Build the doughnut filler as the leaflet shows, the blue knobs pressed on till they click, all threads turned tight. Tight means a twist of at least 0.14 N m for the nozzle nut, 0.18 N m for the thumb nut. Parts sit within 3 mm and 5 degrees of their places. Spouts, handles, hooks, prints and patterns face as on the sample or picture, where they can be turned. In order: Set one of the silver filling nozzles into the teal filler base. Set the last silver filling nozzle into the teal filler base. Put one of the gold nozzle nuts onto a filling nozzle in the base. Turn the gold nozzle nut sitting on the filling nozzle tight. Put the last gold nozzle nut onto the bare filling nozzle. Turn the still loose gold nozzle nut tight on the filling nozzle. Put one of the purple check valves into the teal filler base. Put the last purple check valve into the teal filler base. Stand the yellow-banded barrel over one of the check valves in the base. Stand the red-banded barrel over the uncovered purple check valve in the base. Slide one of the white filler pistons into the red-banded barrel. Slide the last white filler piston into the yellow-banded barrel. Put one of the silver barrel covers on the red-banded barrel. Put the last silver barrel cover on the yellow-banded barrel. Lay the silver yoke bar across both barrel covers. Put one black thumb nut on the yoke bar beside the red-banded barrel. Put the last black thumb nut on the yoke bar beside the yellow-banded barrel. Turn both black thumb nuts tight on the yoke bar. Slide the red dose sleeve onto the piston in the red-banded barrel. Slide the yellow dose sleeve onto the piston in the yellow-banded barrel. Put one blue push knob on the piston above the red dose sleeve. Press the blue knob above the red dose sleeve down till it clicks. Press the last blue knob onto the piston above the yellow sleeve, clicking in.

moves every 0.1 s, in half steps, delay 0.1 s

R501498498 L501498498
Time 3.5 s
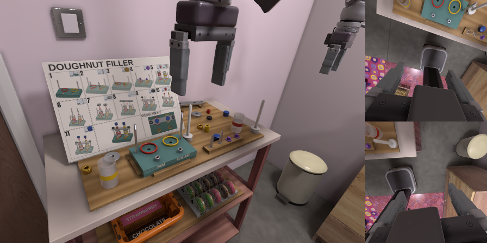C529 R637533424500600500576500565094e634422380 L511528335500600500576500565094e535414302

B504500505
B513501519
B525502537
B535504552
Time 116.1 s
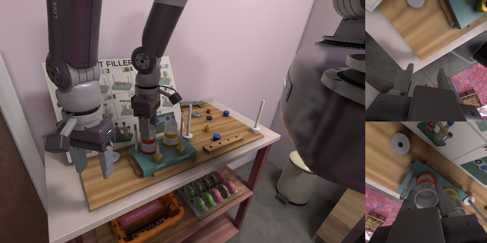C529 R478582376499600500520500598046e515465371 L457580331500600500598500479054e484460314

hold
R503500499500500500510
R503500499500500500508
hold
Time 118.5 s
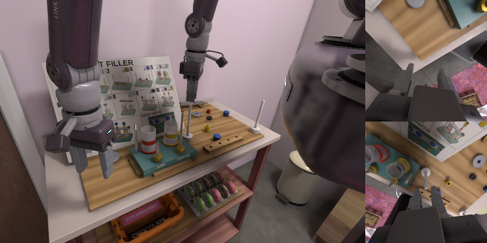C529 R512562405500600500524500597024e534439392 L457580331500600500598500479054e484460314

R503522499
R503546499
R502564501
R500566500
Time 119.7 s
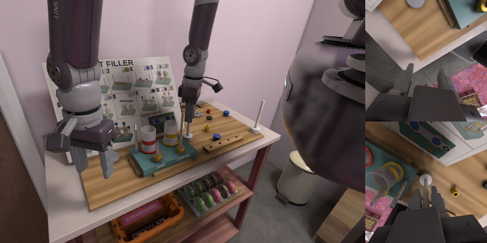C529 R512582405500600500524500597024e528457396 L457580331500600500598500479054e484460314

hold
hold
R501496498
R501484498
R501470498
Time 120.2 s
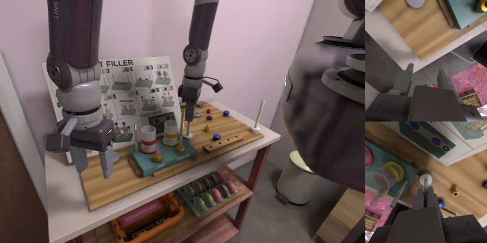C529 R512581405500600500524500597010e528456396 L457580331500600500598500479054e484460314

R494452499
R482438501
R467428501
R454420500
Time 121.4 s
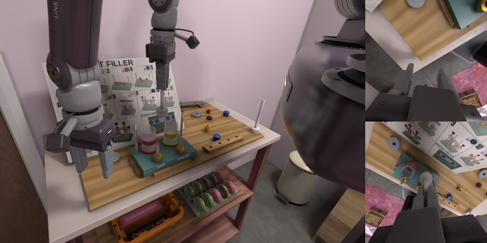C529 R485547386499600501521499598010e528435375 L457580331500600500598500479054e484460314

R461488439498498499500
R468492458
R483496479499498502500
R496498494
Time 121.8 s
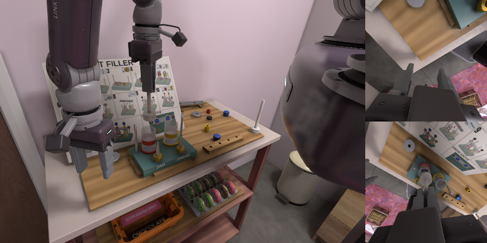C529 R478545376500600501520499598010e526437369 L457580331500600500598500479054e484460314

hold
hold
R503516499
R503532499
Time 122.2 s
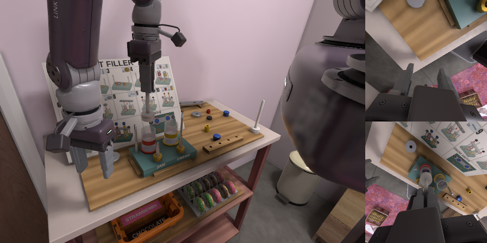C529 R478546376499600500520500598010e525438369 L457580331500600500598500479054e484460314

R502536501
R504532502
R504526500
R503520499
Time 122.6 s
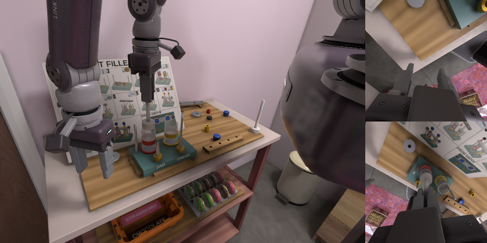C529 R478554376499600500520500598010e523443369 L457581331500600500598500479054e484460314

R503528499
R503540499
R502550501
R504554502
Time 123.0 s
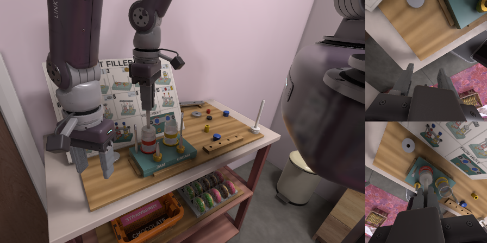C529 R478561376500600500520500598010e520448370 L457580331500600500598500479054e484460314

R504556502
R504554500
R504548500
R504540500
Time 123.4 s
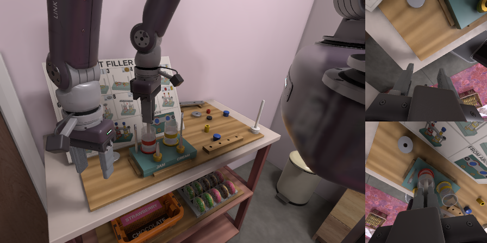C529 R478570376499600500520500598010e518455370 L457580331500600500598500479054e484460314

R504524500
R504510500
hold
hold
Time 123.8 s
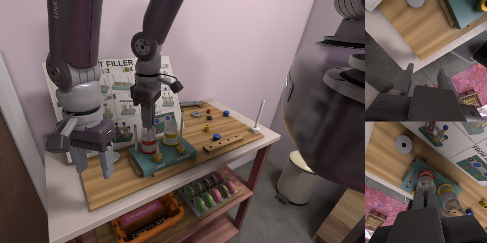C529 R478574376499600500520500598010e517458370 L457580331500600500598500479054e484460314

R504504500
R503500499500500500510
hold
hold
hold
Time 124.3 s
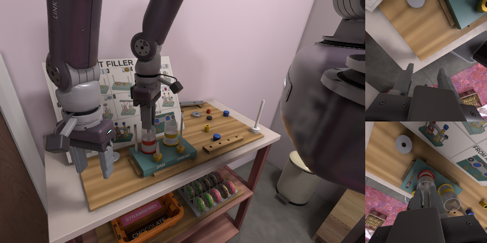C529 R478574376499600500520500598020e517459370 L457581331500600500598500479054e484460314

R504494502
R502484501
R502474501
R503460499
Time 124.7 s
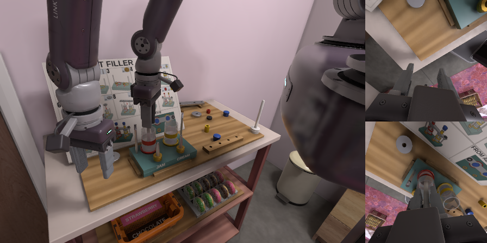C529 R478572376499600500520500598020e517457370 L457580331500600500598500479054e484460314

R503448499
R503438499
R506438502
R522450510498502499500
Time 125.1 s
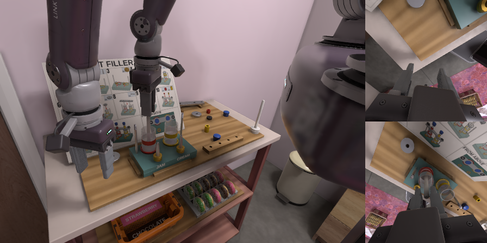C529 R479561376499600500520500598020e520449370 L457580331500600500598500479054e484460314

R542466518500504500500
R566484529501508498500
R584496537501510498503
R595502541500510500500
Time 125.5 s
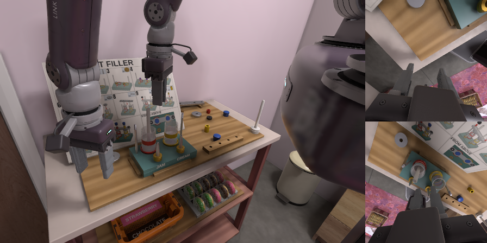C529 R491555382499600500525500597023e527439374 L457580331500600500598500479054e484460314

R599504543500510500500
R599504543501510498500
R599504543501510498500
R600506541501510498500
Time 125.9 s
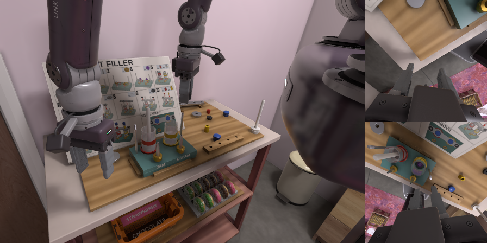C529 R511556391499600500532500595023e535434382 L457580331500600500598500479054e484460314

R598506540501510498500
R597506542501510498500
R597504542500510500500
R599506543500508500500
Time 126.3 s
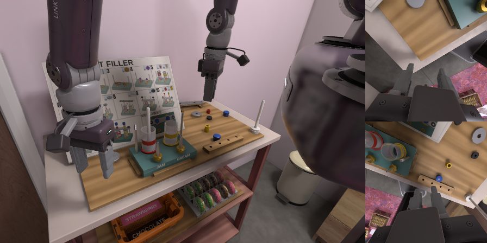C529 R528558399499600500538500593023e541433390 L457580331500600500598500479054e484460314

R597506542500510500500
R595506541498510499500
R595504543498510499500
R596504544500510500500
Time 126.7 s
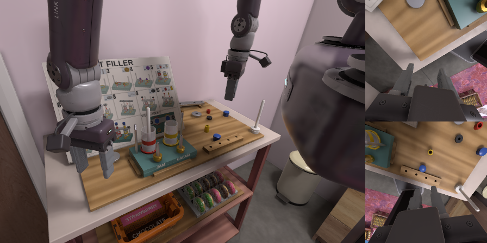C529 R549559409499600500544500590023e552433402 L457580331500600500598500479054e484460314

R595502543503510499500
R596502546501510498500
R594502545501510498500
R593504542501510498500
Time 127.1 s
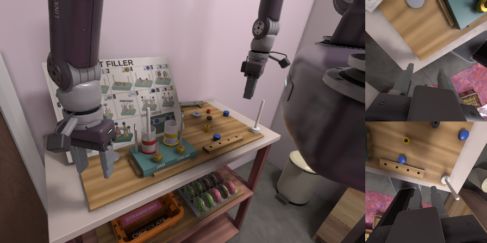C529 R572561419499600500552501586023e574434414 L457580331500600500598500479054e484460314

R585504541501508498500
R570502535501506498500
R553498528503506499500
R530496517
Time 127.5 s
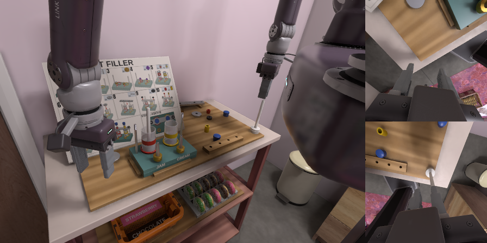C529 R586562426500600500556500583023e588436418 L457580331500600500598500479054e484461314

R511496509
R503496503500500500500
hold
R500498500
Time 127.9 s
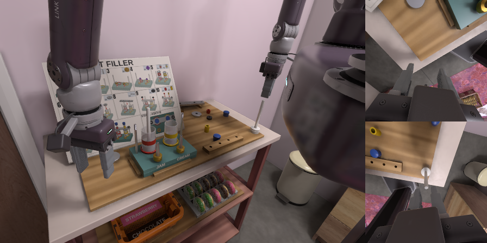C529 R588562427500600501557500582023e589436418 L457580331500600500598500479054e484461314

hold
hold
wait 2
R500498496
R500496496
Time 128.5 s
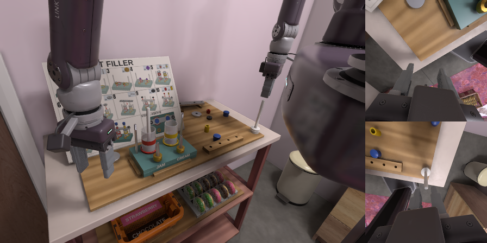C529 R588562427500600501557500582023e589436418 L457580331500600500598500479054e484461314

hold
R499498497
hold
hold
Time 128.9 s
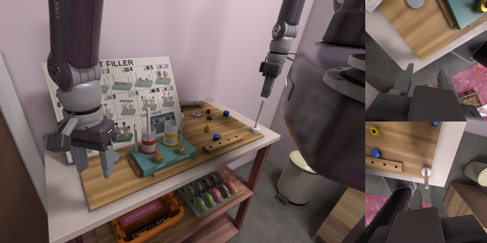C529 R587562427500600501556500583023e589435418 L457580331500600500598500479054e484461314

R503520499
R502546501e499544528
R500562500e497562538
R501566498e497566538
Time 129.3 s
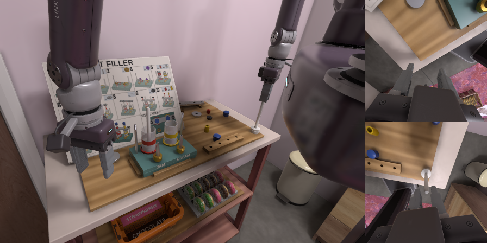C529 R587570428500600500557500582023e588443423 L457580331500600500598500479054e484460314

R502562496
R502554496
R502532496
R502512496
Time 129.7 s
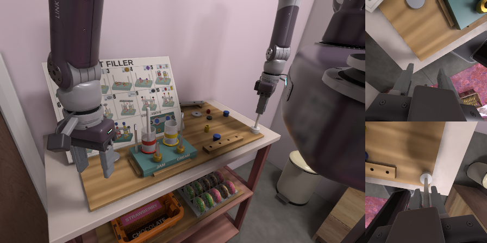C529 R587581428500600500557500582023e588453427 L457580331500600500598500479054e484460314

hold
R499498497
R499498497500500500477
hold
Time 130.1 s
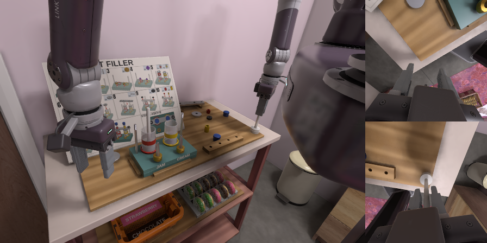C529 R587582428500600500557500582015e588455428 L457580331500600500598500479054e484461314

hold
hold
R501496498
R501484498
R497470497
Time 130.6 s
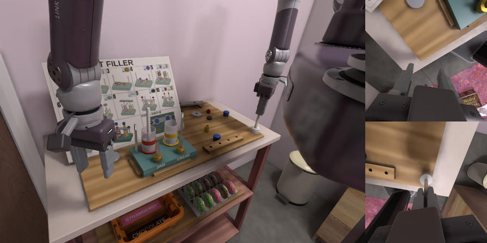C529 R587582428500600500557500582010e588455428 L457580331500600500598500479054e484461314

R479458489
R455452478500498500500
R431450468
R415454461
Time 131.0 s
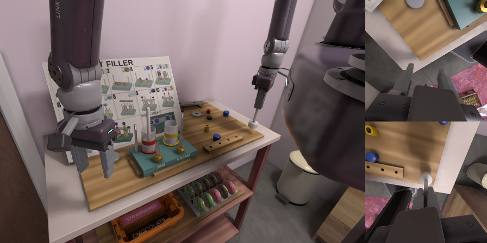C529 R579572424500600501556499583010e579445422 L457580331500600500598500479054e484461314

R406456459
R405456459499498502500
R406456459
R406456459499498502500
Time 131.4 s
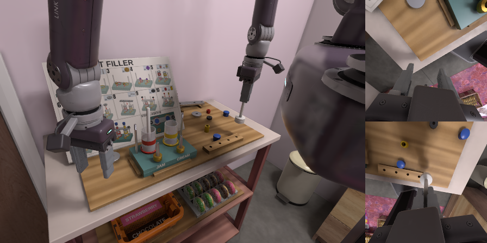C529 R559562415500600501555499583010e562436410 L457580331500600500598500479054e484460314

R408458460
R405456459
R404456460500498500500
R401454461
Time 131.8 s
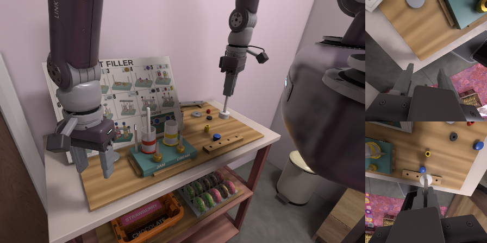C529 R539554406500600501554499584010e550428396 L457580331500600500598500479054e484460314

R404456460499498502500
R403458458497498501500
R402462460
R400468459
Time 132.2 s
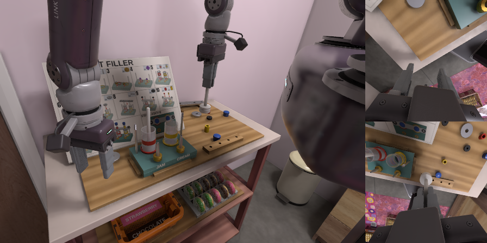C529 R521546399500600501553499585010e546425387 L457580331500600500598500479054e484460314

R400482459499498502500
R405496459
R421508466
R443512475
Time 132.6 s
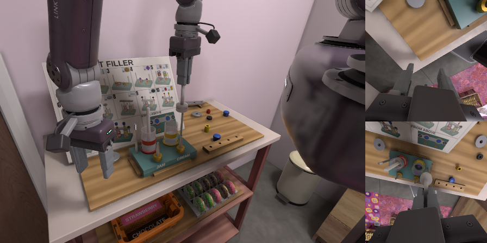C529 R500544389500600500553499585010e536428377 L457580331500600500598500479054e484460314

R471508487
R491502496
hold
hold
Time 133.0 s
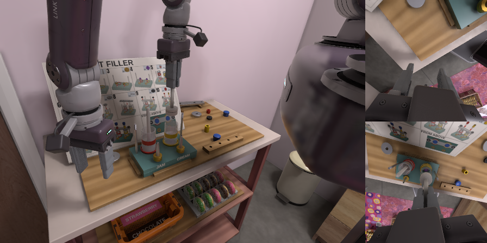C529 R496545387500600500553500585010e534430376 L457580331500600500598500479054e484460314

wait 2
R502500501
hold
R504498502
hold
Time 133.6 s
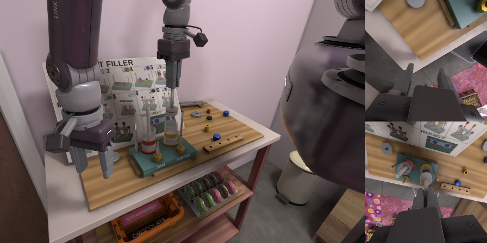C529 R496545388500600500553500585010e534430376 L457580331500600500598500479054e484460314

hold
hold
R501516498
R501532498
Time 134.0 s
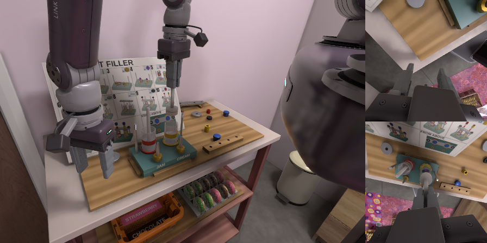C529 R496545388499600500553500585010e534430376 L457580331500600500598500479054e484460314

R501538498
R501534498
R503526499
R503520499
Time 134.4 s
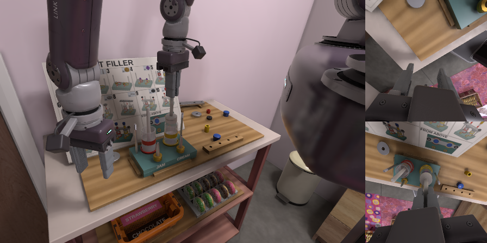C529 R495554388500600500553500585010e530437377 L457580331500600500598500479054e484460314

R503528499
R503540499
R503548499
R503552499499498502500
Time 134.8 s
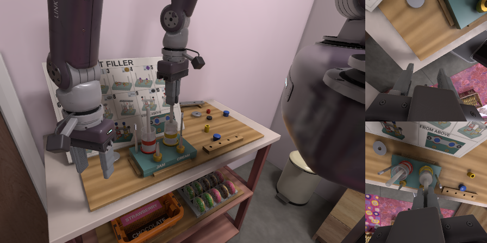C529 R495560388500600500553500585010e528440378 L457580331500600500598500479054e484460314

R503554499
R503552499
R504546500
R504538500
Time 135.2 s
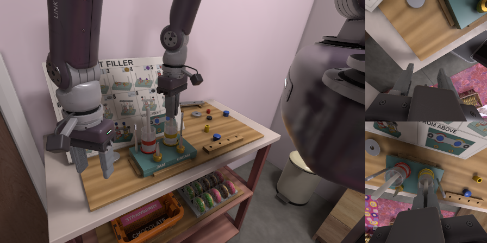C529 R495571388500600500552500585010e524449379 L457580331500600500598500479054e484460314

R503524499
hold
hold
hold
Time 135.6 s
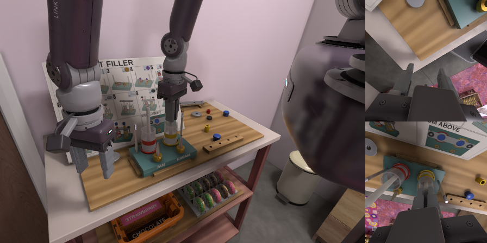C529 R495574388499600500552500585010e523453380 L457580331500600500598500479054e484461314

R503504499
R503500499500500500510
R503498499
R501494498 L503498503500500500508
R503484499 L501504522500498500500
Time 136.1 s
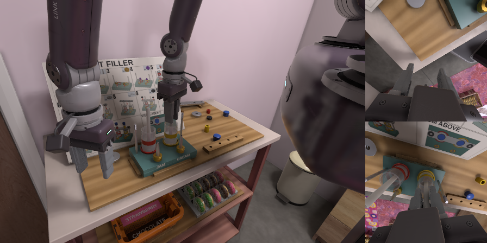C529 R495574388500600500552500585020e523453380 L457581331500600500598500479054e484460314

R503472499 L496512549500496500500
R502460501 L490520572500492500500
R500450500 L488524588502492501500
R500442500 L489530596502492501500
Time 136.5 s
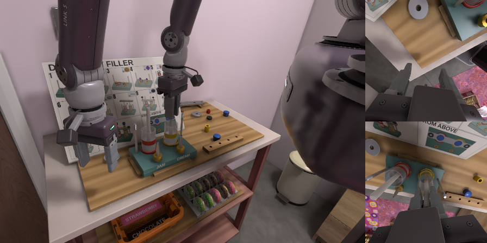C529 R495567387499600500552500585020e525446379 L455584342500600500599500483062e485468322

R503440503 L490534594500492500500
R512448518 L491540590500492500500
R519462537 L491542581502492501500
R528484562 L493538567502492501500
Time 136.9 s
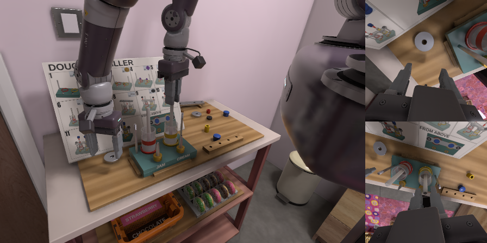C529 R497556390499600500552500586020e530438380 L452592362501600499599499489062e487486330

R537506581500498500540 L495530552
R539528587500498500540 L498516530
R538544584501498498534
R537554579
